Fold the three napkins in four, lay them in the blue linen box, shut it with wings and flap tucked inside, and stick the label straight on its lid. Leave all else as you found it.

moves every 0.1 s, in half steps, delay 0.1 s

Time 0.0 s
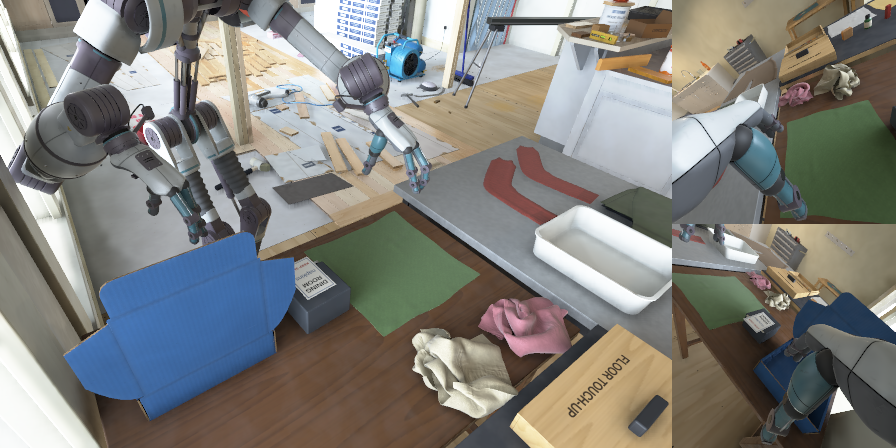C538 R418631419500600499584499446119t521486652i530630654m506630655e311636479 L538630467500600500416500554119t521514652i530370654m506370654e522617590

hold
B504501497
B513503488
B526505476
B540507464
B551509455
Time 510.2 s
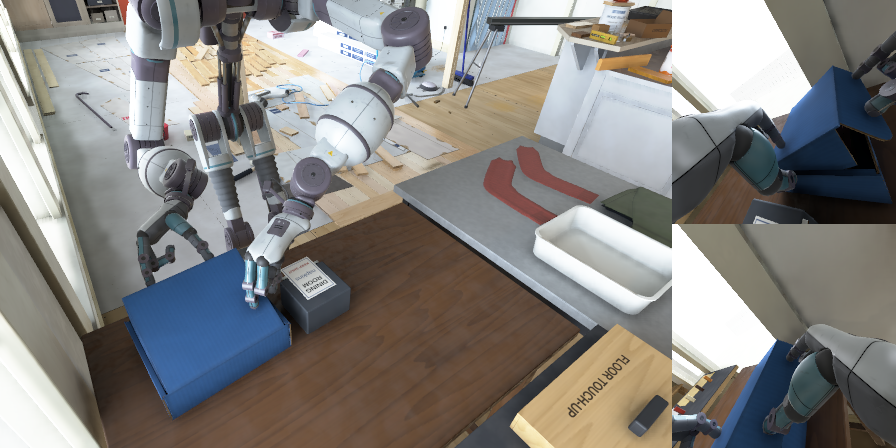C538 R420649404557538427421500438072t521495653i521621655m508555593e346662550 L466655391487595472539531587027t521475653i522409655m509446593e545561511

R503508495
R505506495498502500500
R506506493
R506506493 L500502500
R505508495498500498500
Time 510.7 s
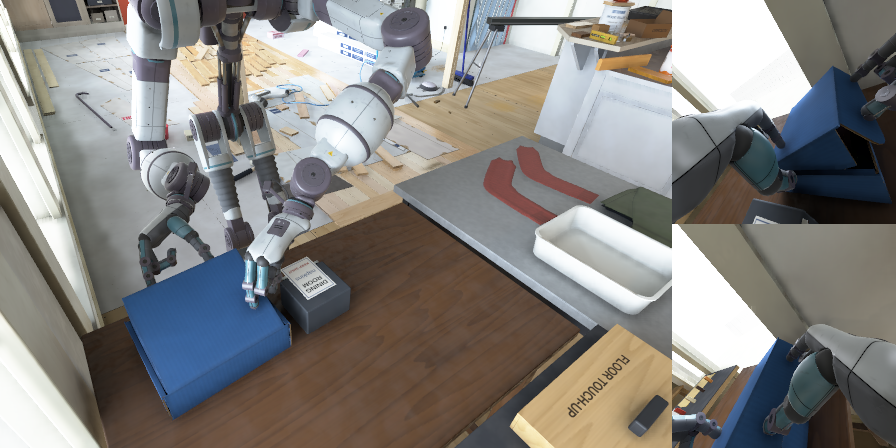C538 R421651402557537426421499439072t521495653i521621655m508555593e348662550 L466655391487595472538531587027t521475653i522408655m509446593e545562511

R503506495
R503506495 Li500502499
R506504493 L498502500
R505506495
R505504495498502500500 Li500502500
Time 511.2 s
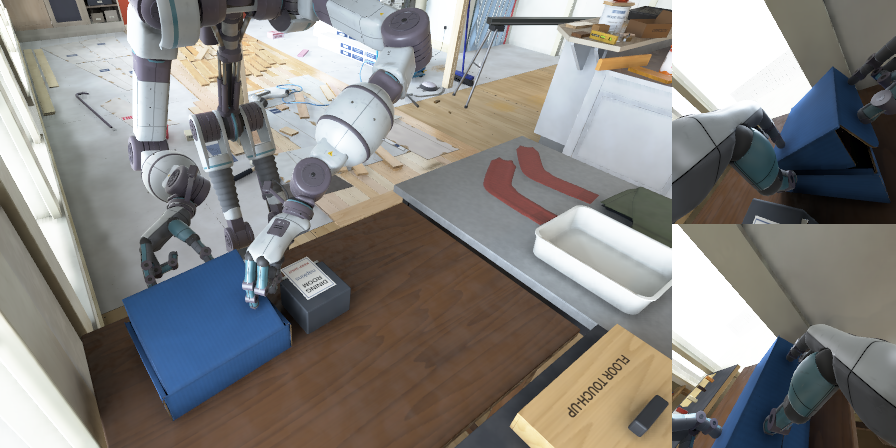C538 R422652401558535426421500438072t521495653i521621655m508555593e349663550 L466655391487595472538531587027t521475653i522409654m509446593e545562511

R506504493 Li500502500
R506504493e498500489
R506504493e485498482 Li500503500
R504504493e489498485
R504504493498500500500
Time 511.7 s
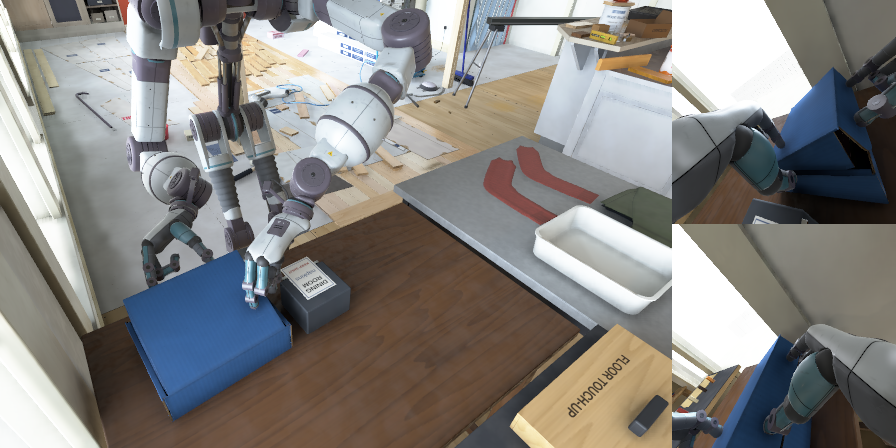C538 R423653400558535426421500438072t521495653i521621655m508555593e348663548 L466655391487595471538531587027t521475653i522408655m509446593e545562511

Li500503500
Rt502501501 Li500504500
R503500497500502500500i500499500 L500504502
hold
Rt502501500
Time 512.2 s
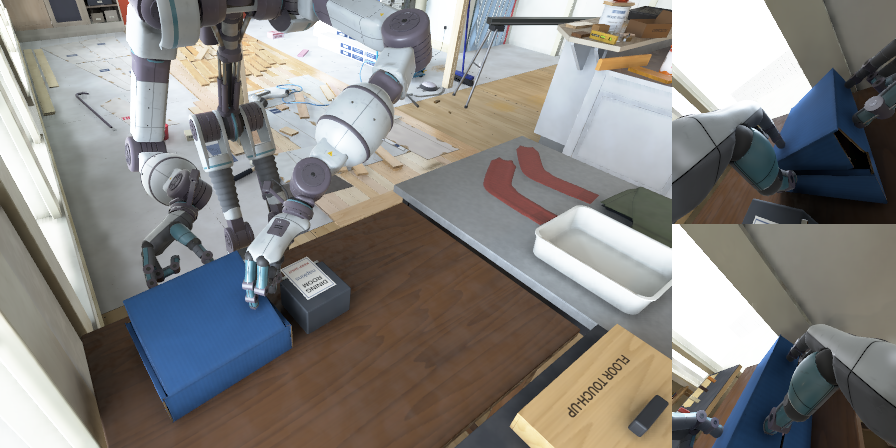C538 R423653400558534426421500438072t521495654i521621655m508555593e348662548 L466655392487595471538531587027t521475653i522408655m509446593e545562511

Li501505499
hold
R503500497
R503500495
R506500493t503501500
R506500493 Li501506499
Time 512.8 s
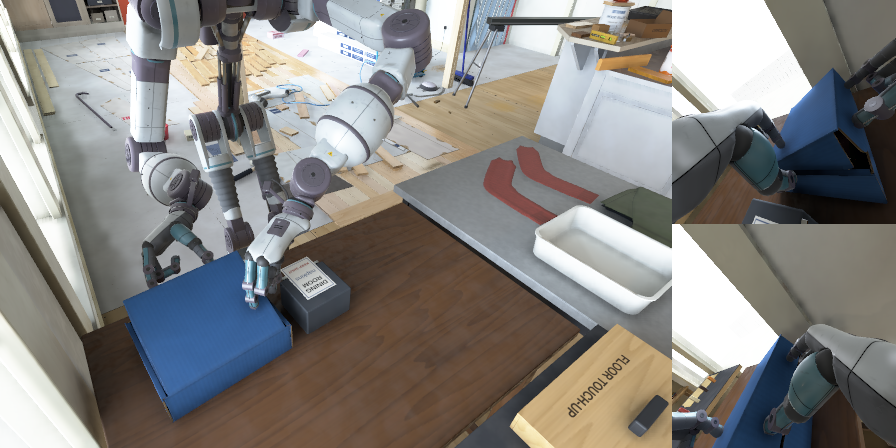C538 R423653400558534426422499438072t521495653i521620655m508555593e348663547 L466655391487595471538531587027t521475653i522408655m509446593e545562512

R508500492
R506498491i500501500
R506498491
R506500493t504501500
R506500493
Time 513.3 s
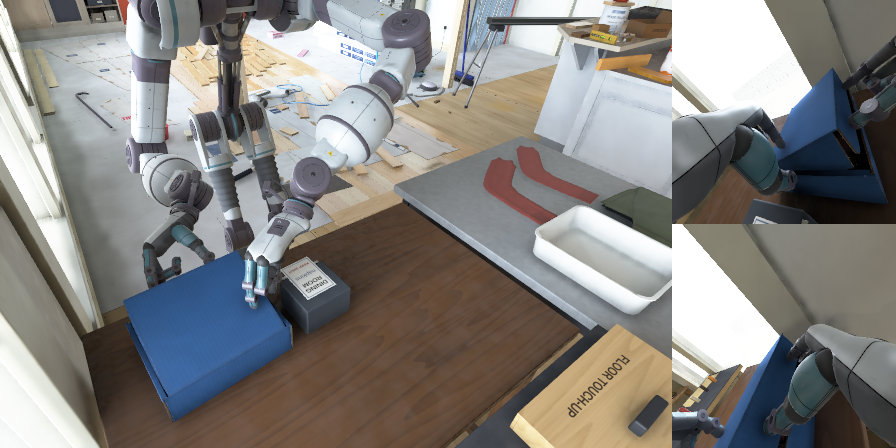C538 R424653398558534426422499438073t520495653i521621655m508555593e349663546 L466655391487595471538532587027t521475653i522409654m509446593e545562512

Ri500499500
hold
R503500497 Li501506500
Rt504502501
hold
Ri501499500 Li501506499
hold
R503502497
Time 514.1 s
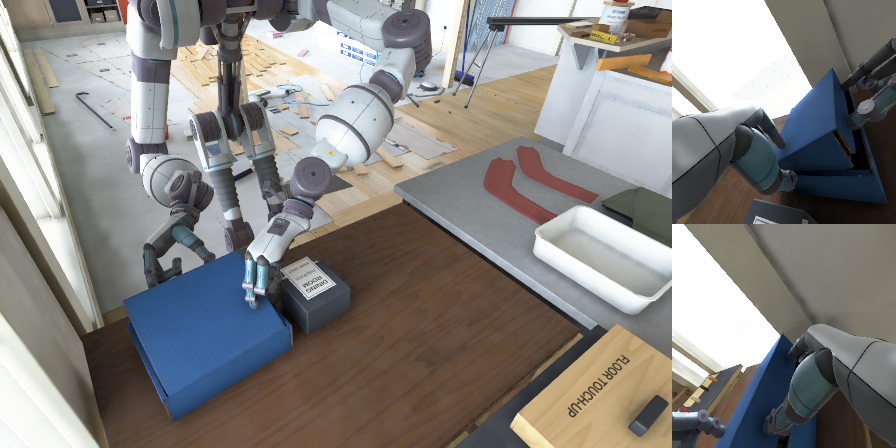C538 R425653398558534426422499438072t521495653i521621654m508555593e349663546 L466655391487595471538532587027t521475653i522409655m509446593e545562512

R503504497t504502501 L498508502
Rt504502501 Li501506499
R502504498 L498510502
R502506498 L497510503
Ri499500500
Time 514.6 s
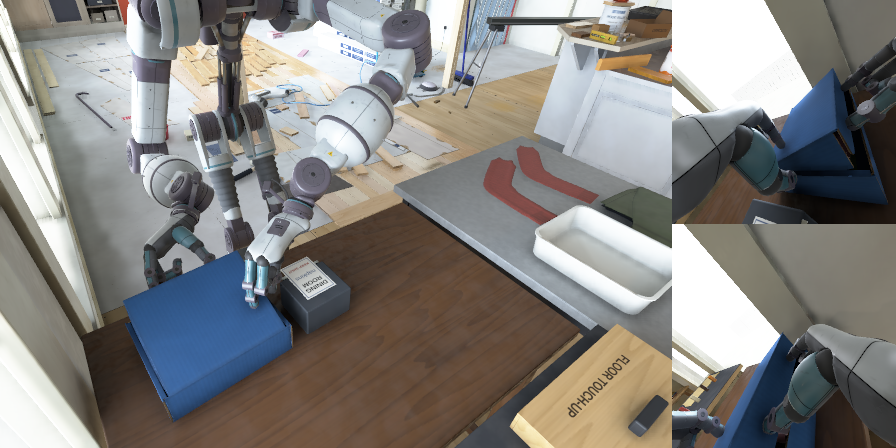C538 R425653398558534426422499438071t522496654i522620654m508555593e349663546 L466655391487595471538532587027t521475653i522409654m509446593e545563512

R501506496 L497510503
R500506498 L497510503
R500506498 L497512503
R500506498 L497512503
R500504498t503501500e504502499 L497512503i501507500
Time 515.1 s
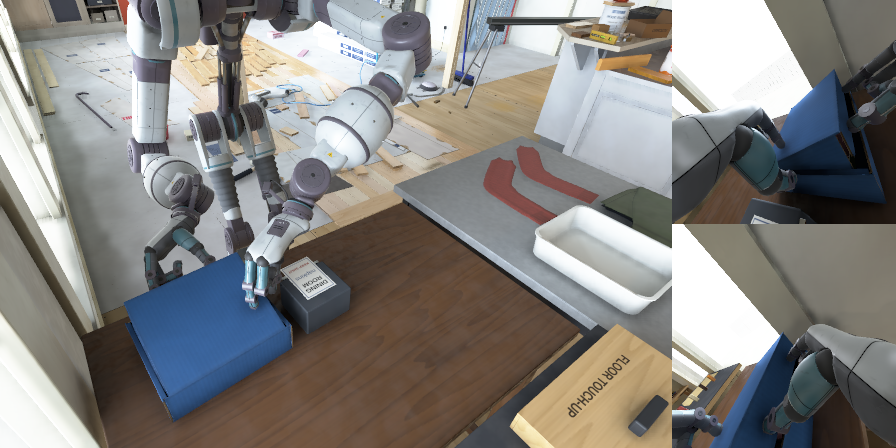C538 R425655398558534426422499438072t522495653i521620654m508555593e350663547 L465656392487595471538532587027t521475653i522409654m509446593e546564512

R500506500e502502500 L497512505
L497512505
R500502500 L495514503
Li501508499
R500502500t503501501 L495514503
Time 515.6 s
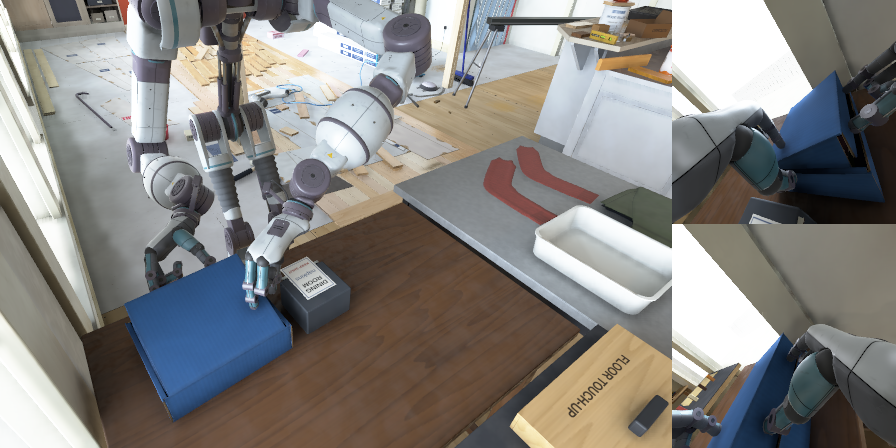C538 R424656399558534426422499438072t521495653i521620654m508555593e349663547 L465656392487595470538532587027t521475653i522409655m509446593e546565512

R500502498
hold
Li501508498
Rt504501500
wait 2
R500498502
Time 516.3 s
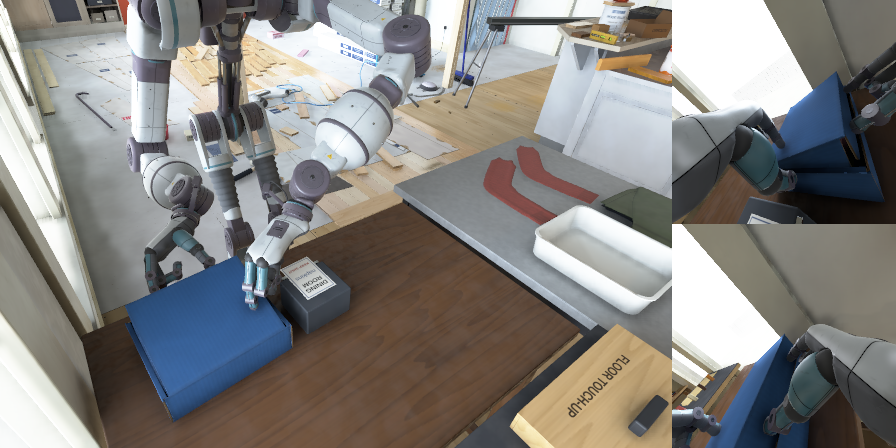C538 R424657399558534426422499438072t521495653i521620654m508555593e349663548 L465657392487595471538532587027t521475653i522409654m509446593e546566512

R495498505t505502500
R492498508 L497508503
R492498508
R491498512500502502500 L500504500
R490498516497500503500t497499500 L500500500i501505500
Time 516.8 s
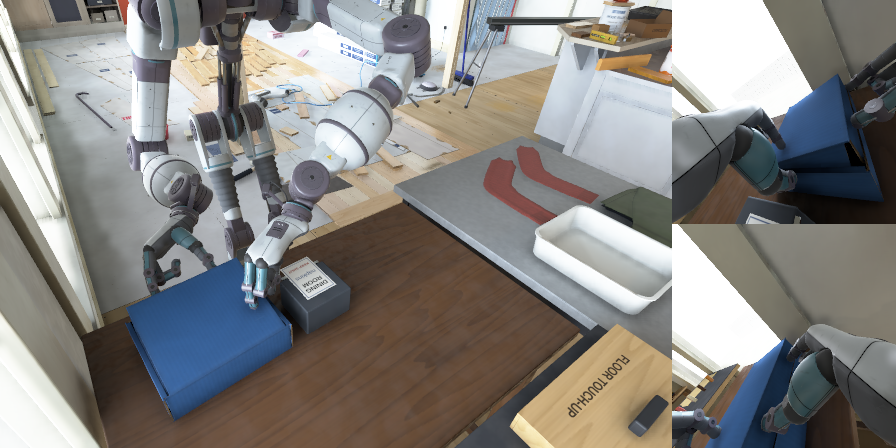C538 R422656401558534426421499438070t525497653i521620654m508555593e348663550 L465657392487595471538532587026t521475653i522412654m509446593e546565512

R490498518495498505500 L500494502
R490496518494498507500t496499500e478490516 L499490504i500503500
R492496517494496507500e479490514 L500484502i500501500
R493496515494496507500e484492515 L498480502i499495500
R495498513495498505500e490496516 L498480502i499494501
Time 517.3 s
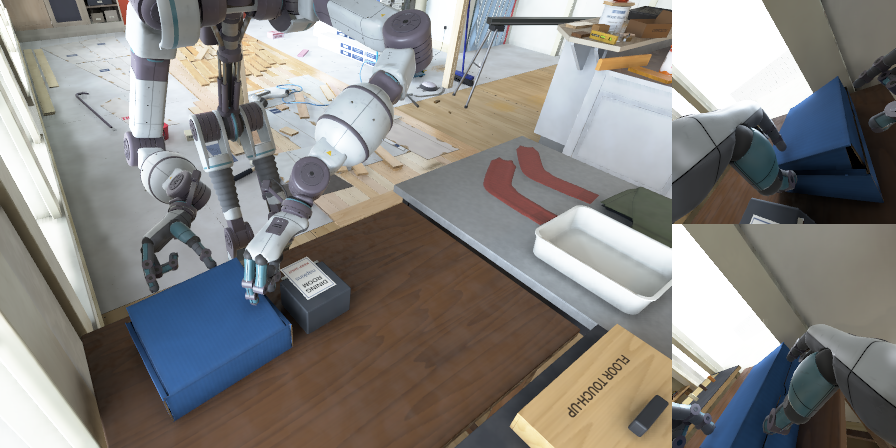C538 R420655405558534426423493437072t521495653i521620654m508555593e345661554 L465655393487595472538531587024t521475653i523416654m509446593e546563512

R497496514495498505500e491496512 L498482502
R500496510 L500484502
R498498508497498503500 L497486503i500499500
hold
hold
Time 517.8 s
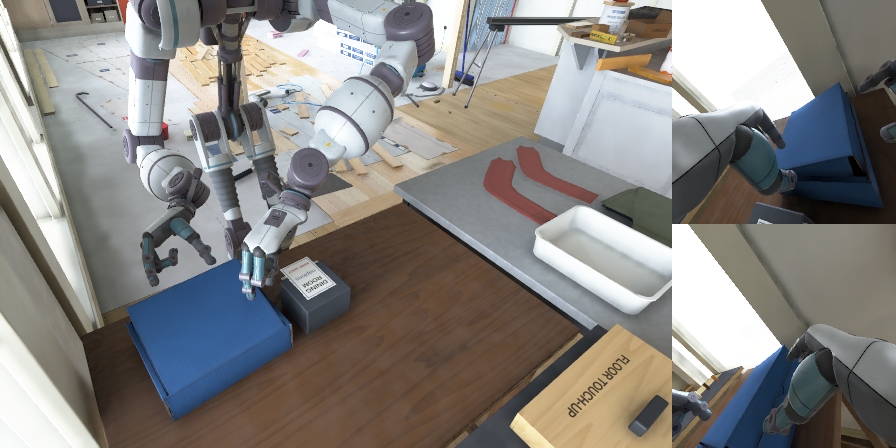C538 R420654408557534425424488436072t521495653i521620654m508555593e343660557 L464650393487595472539531587026t521475653i522410655m509446593e546559512

hold
hold
R508498508495498505500t500502500i500498500 L497496495t500498500i500502500
R515494516489494512500t500505500i500494500 L492490492502498498500t500495500i500505500
R518492520486492515500t500509500i500491500 L486488489i500505500
R516492520486492517500t500510500i500490500 L484488488502498498500t500496500i500506500
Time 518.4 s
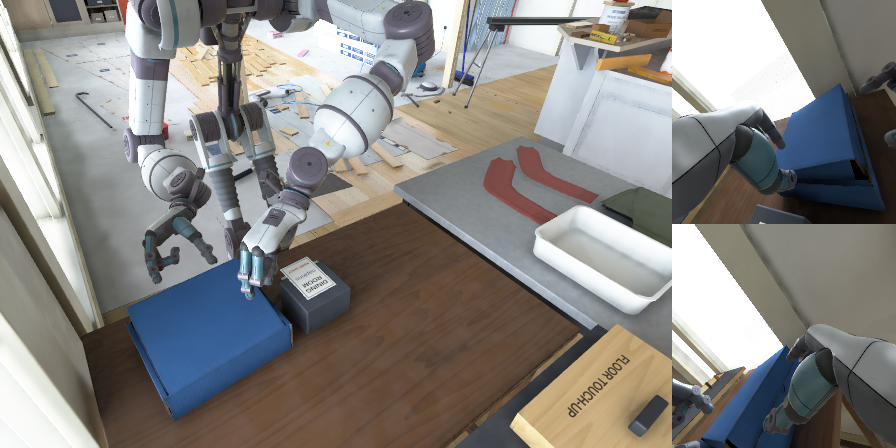C538 R421654409557533425426483435068t521498653i521618655m508555593e343660559 L464650392488595472538530587024t521473653i522411655m509446593e545557511

R518494520484492517500t500511500i500490500e493494513 L486490489502498498500t500497500i501506500
R522492519483490519500t500511500i500490500e492494510 L489486487502496498500t500497500i501506500
R524494520483490519500t500511500i500489500e495496511 L488488489t500496500i501506500
R526498522483490521500t500510500i501489500e495498511 L488492491504498499500t500496500i500505500
R528498523481490520500t500510500i501489500e482494500 L490492492504498499500t500496500i500505500
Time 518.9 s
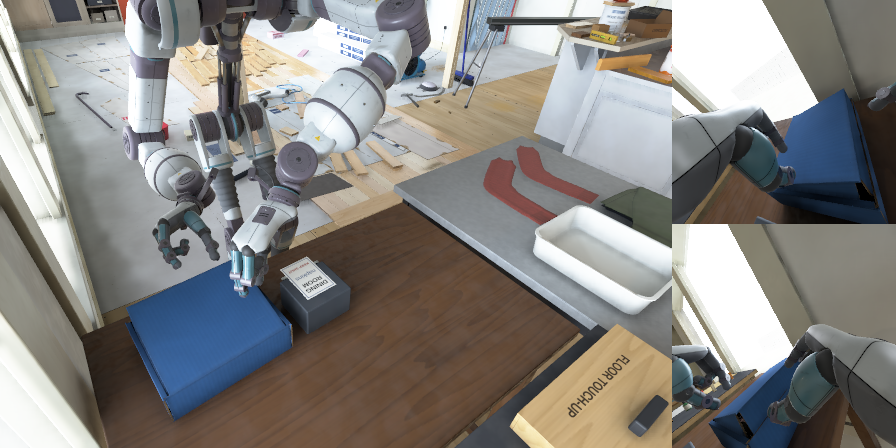C538 R426652414557533425435463434044t521514653i521602655m508555593e342659562 L460647390489596474536528589014t521468653i523420655m509446593e541553507

R530498523479488522500t500509500i501489500e477492493 L488490491502496498500t500496500i501505500
R532500523479488522500t500509500i501490500e481492494 L489498495502496498500t500496500i501506500e484486490
R536502524478488524500t500509500i500495500 L486498499502496498500t500496500e486488491
R540502523478488524500t500503500i500496500 L488492499502496498500t500496500i500503500
R540508523478488526500t500503500e469490466 L485498505t500496500
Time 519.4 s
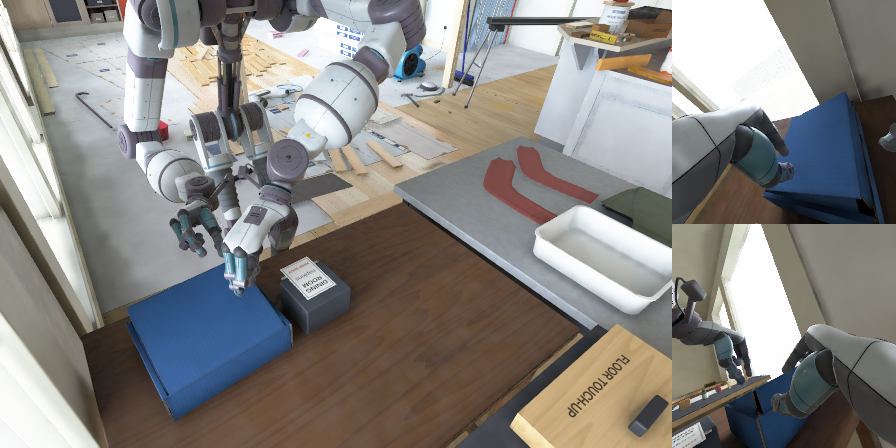C538 R434651420558531424450440437022t521528653i523586655m509555593e338658562 L457645388491597476534525590004t522462653i524428655m509446593e536548504

R542506524478488524500i500497500e463488457 L484496507502496498500t500496500
R540508523478488526500t501505499i501494499m500500497 L482496508t500496500
R542510524478488526500t500502500i500500501m500499500 L481498510502496500500t500499500i500501500
R544510522478488526500i500501500m500500501 L483498511502496500500t500497499i501505499m500500499
R545512520478488524500 L483498511502496498500t500499500i500500499m499500500
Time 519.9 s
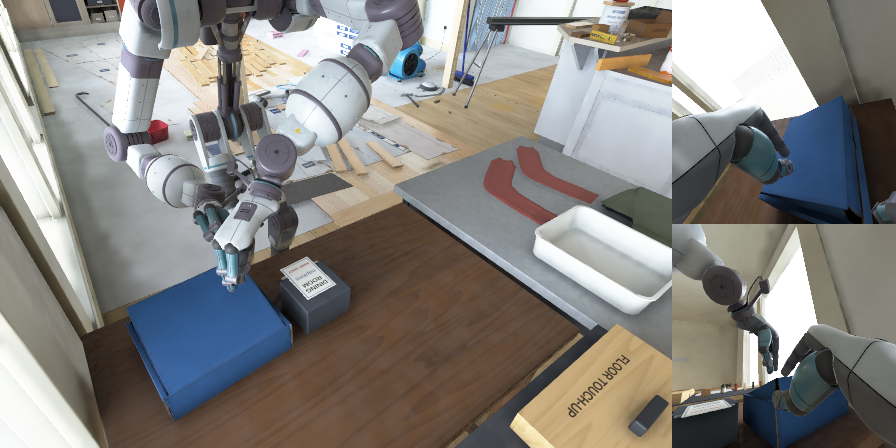C538 R444653426558530424472420447015t522532653i523582654m509554591e332656553 L453644390492597478532523592000t522457653i524430655m509446593e535548503

R545512520480486524500 L481498510502496498500i500501500
R541510517480488524500 L481498510502496498500t500496499i500502499m500500499
R539510517481488522500 L483500511502496500500t500492498i501507498m500500496
R540510513483490519500 L484500509t500499500i500498500m500500501
R541510509486490517500 L486502509m500500502
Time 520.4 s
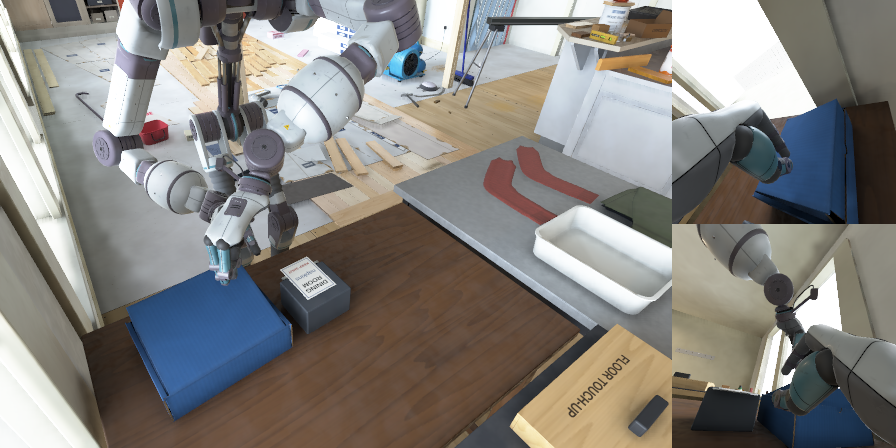C538 R455656431558528424495408461017t522532653i523584655m509555593e329654543 L449644393494598479529522593000t522452652i525434654m508446591e534548503

R542510503488492516500e514508472 L484502507
R543512499489494514500e520510474 L484504507
R544514496489494512500e525510473 L484506507
R543512493490494510500 L487504505
R543514491492494510500 L488506508
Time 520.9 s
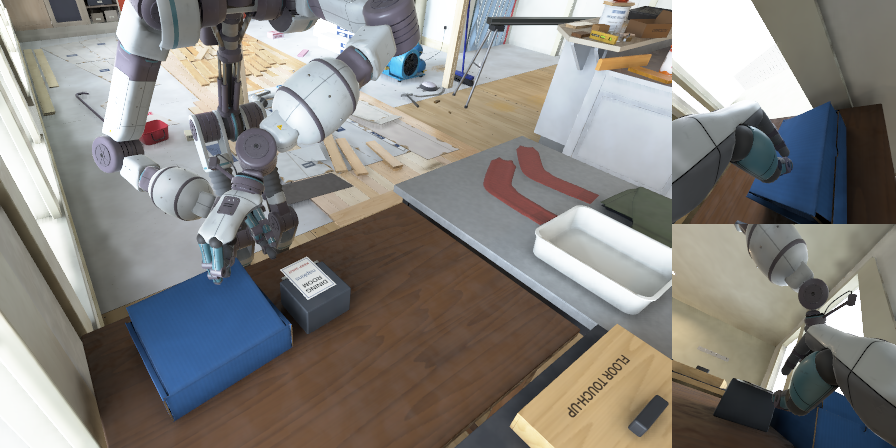C538 R466659431559528424509404472017t522532653i523584655m509555593e332656536 L445644395494598479528522593000t522454653i525430655m508446593e533550502

R539514490492494510500 L488508508
R526508494 L493502505
R511502498499498504500
hold
hold
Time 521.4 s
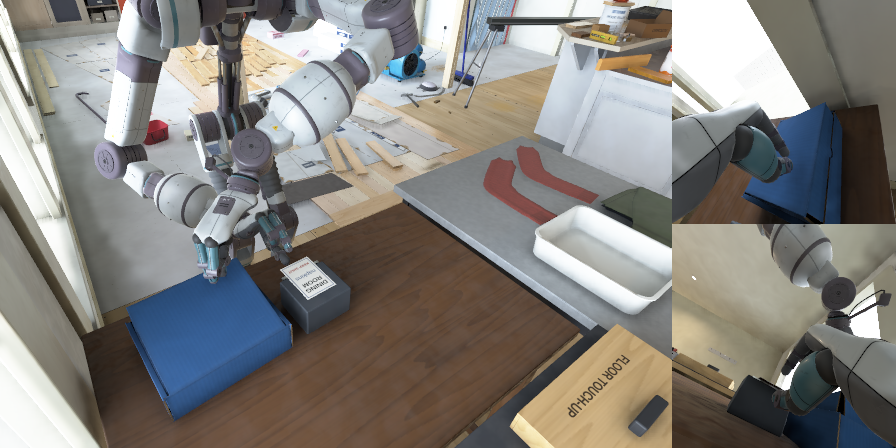C538 R474661430560527425516404478017t522532653i523584655m509555593e336657530 L443646396494598480528521594000t522454653i525430655m508446593e533551502

hold
L500504500
L500508500
L500512500e495500497
L500512500e495500497
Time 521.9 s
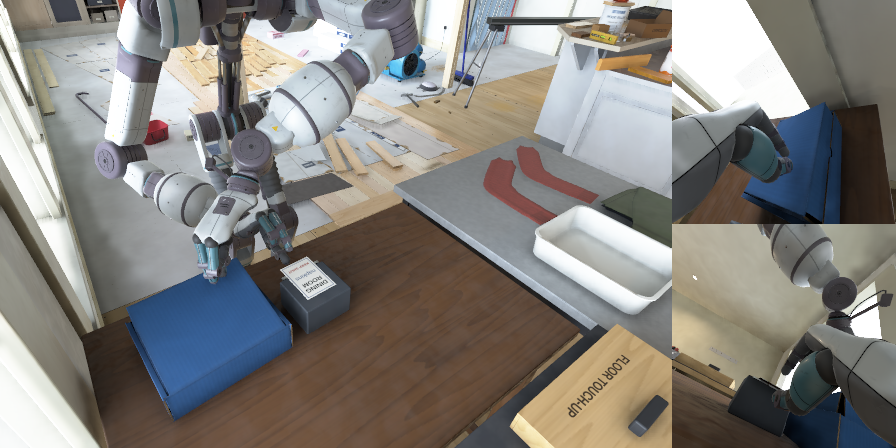C538 R474661430560528425517404478017t522532653i523584655m509555593e336657530 L443646396494598480528521593000t522454653i525430655m508446593e533552502

L500512500e495504497
L500512500e498510500
L500512500e498510500
L500512500e498512500
L500516500e500514500
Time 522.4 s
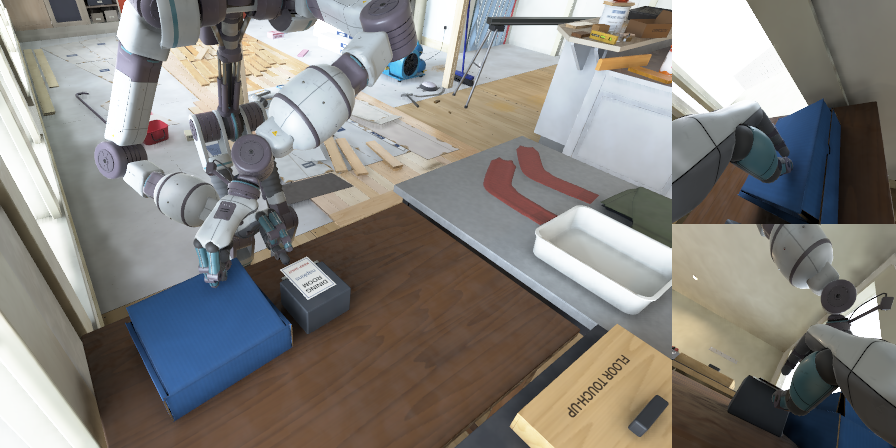C538 R474661430560528425517404478017t522532653i523584655m509555593e336657530 L443649396494598479528521593000t522453653i525430655m508446593e532553502

L500514500t499501501e498514498
L500514500e498512500
L500512500t499502501e498512500
L500512500e498512500
L500516500e498514500
